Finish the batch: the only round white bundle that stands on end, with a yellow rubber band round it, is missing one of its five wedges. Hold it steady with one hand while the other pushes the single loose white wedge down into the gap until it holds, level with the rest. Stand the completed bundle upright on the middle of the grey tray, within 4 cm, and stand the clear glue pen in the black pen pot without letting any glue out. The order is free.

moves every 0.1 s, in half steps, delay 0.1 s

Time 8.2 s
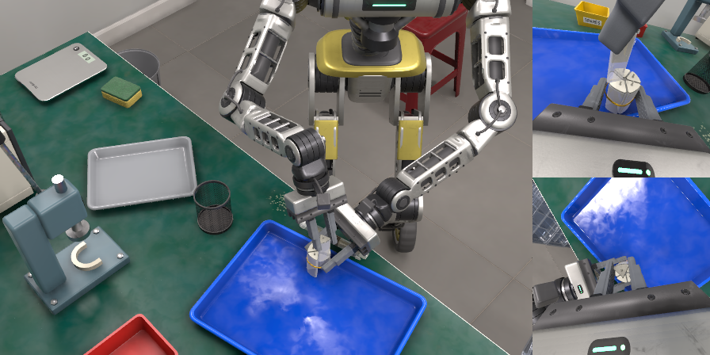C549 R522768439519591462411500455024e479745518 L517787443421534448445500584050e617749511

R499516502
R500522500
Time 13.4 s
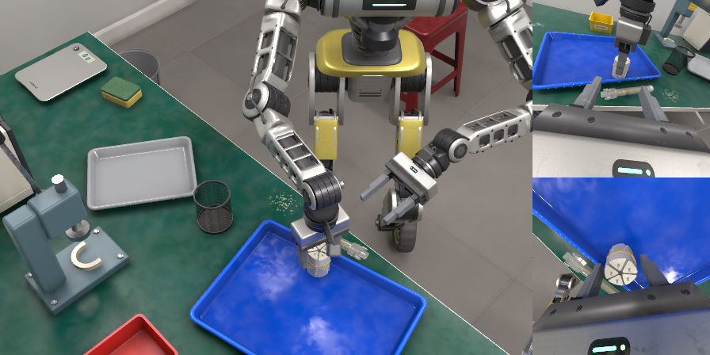C549 R519787444500600500411500454064e492739511 L551770464422534448445500583066e657752528

R500500500500500500481 L567458545
L554468536
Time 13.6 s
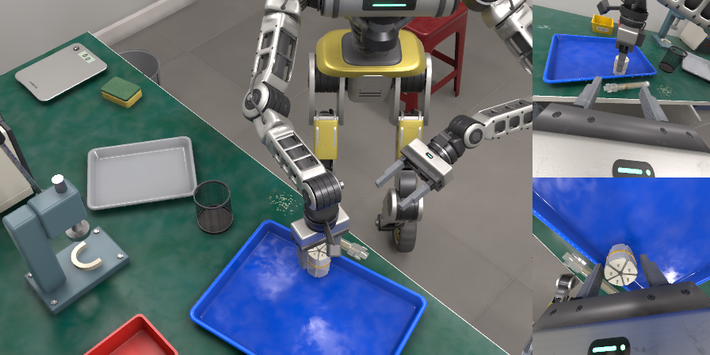C549 R519787444500600500411500454064e492740511 L558765470422534448445500583066e666748531

L538478526
L518488513
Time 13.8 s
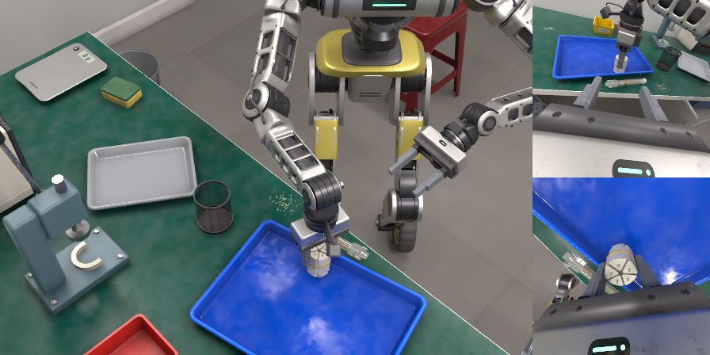C549 R519787444500600500411500454049e492739511 L565761474422534448445500583066e672743536

hold
hold
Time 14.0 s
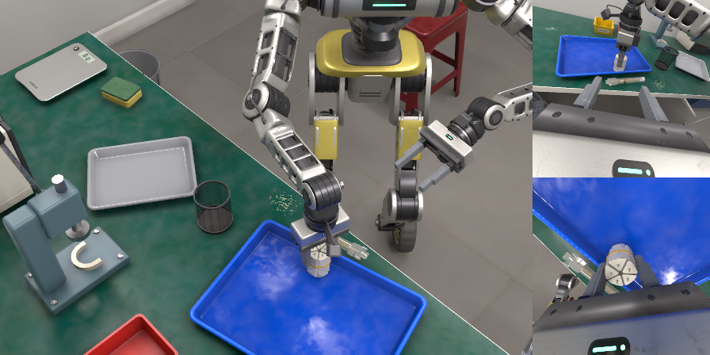C549 R519787444500600500411500454049e492739511 L567760476422534448445500583066e674742538

R500500500500500500506 L500500500
hold
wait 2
